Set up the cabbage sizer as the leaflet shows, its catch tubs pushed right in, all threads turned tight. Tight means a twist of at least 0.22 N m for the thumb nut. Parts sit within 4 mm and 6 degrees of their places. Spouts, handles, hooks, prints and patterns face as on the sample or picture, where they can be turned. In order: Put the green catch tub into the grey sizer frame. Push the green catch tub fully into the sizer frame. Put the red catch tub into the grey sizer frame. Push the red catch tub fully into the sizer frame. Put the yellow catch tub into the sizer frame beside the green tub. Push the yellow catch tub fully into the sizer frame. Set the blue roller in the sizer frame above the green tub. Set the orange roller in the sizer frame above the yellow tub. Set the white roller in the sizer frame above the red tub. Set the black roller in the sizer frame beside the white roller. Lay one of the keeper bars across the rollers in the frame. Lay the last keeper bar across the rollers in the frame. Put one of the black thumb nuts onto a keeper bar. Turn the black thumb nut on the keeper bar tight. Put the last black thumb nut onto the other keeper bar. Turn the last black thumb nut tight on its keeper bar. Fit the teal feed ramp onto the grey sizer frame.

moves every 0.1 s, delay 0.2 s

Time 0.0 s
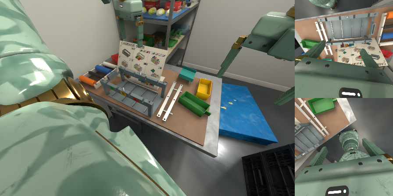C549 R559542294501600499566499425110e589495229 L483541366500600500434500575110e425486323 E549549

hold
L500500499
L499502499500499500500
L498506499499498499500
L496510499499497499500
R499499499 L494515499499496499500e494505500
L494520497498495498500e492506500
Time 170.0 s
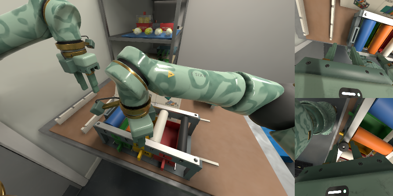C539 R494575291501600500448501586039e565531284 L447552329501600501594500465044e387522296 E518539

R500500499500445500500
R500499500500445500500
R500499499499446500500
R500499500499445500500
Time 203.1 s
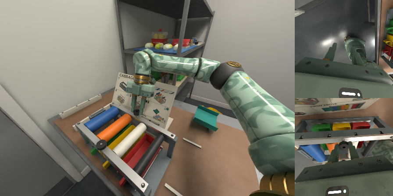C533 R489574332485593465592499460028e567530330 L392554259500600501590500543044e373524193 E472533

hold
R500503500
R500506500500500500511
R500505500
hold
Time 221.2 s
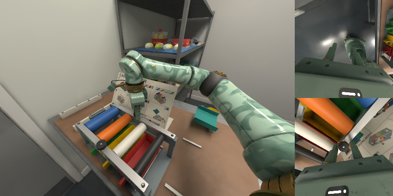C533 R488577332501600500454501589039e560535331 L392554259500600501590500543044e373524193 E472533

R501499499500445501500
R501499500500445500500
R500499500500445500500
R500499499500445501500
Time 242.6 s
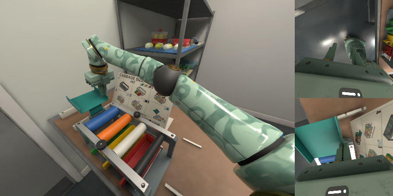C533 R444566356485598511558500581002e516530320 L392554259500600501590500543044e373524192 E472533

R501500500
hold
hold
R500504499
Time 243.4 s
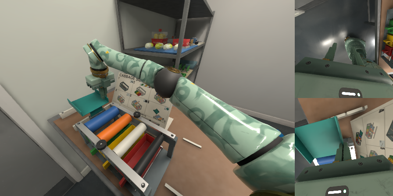C533 R444571356485598511558500582002e517532321 L392554259500600501590500543044e373524193 E472533

R500505500500500500522
hold
hold
hold
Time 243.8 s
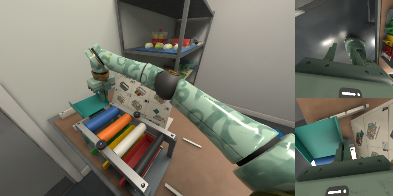C533 R444573356485598511558500582024e517534321 L392554259500600501590500543044e373524192 E472533

hold
hold
R501491499
R501480498
R502466495
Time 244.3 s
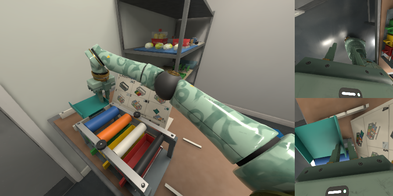C533 R444572356485598511558500581024e517533321 L392554259500600501590500543044e373524192 E472533

R505458491
R508459485
R509467483
R508477486
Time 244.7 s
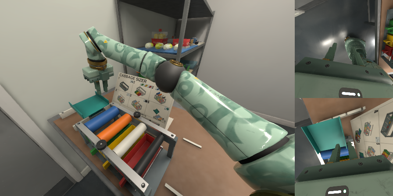C533 R446556353485598511558500581024e519524320 L392554259500600501590500543044e373524193 E472533

R505486491
R502494495
R501498498
hold
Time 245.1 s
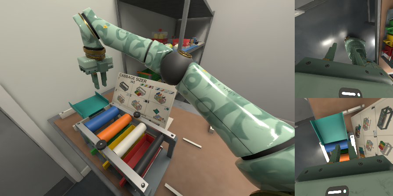C533 R448550348485598511558500581024e521520320 L392554259500600501590500543044e373524193 E472533

hold
hold
hold
hold
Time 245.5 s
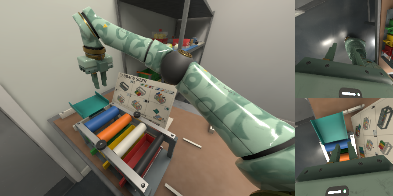C533 R448550348485598511558500581024e521520320 L392554259500600501590500543044e373524193 E472533

hold
hold
hold
hold
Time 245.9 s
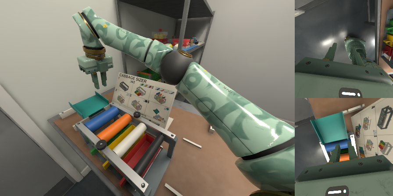C533 R448550348485598511558500581024e521520320 L392554259500600501590500543044e373524193 E472533

hold
hold
hold
hold
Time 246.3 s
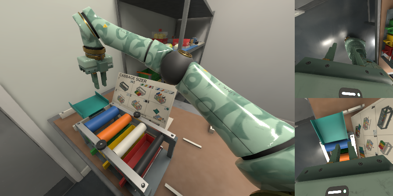C533 R448550348485598511558500581024e521520320 L392554259500600501590500543044e373524193 E472533

done
